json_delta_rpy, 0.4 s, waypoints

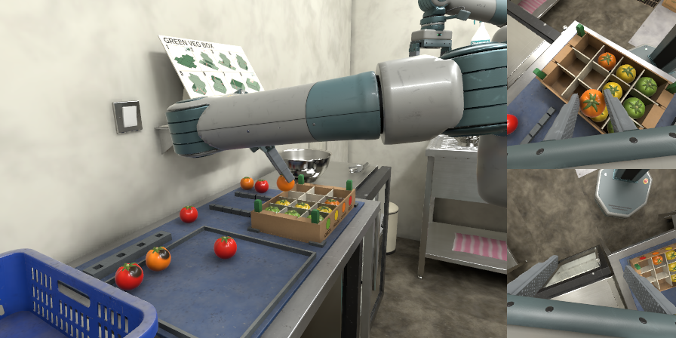R 490 -255 380, 0 0 -100, 0 100 0, 128. L 619 196 141, -14 -51 -85, -97 25 1, 48. Base. Camera -189 709 405, 87 -43 -24, -46 -89 -5

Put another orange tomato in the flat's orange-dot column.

{"right": {"position": {"x": -0.2, "y": -0.8, "z": -0.2}}, "left": {"position": {"x": 28.0, "y": -44.0, "z": -12.7}, "rotation": {"roll": 0.3, "pitch": -0.3, "yaw": -0.1}, "grip": 0.37}, "base": {"forward": 0.1, "left": -0.1, "turn_left": 0.0}}
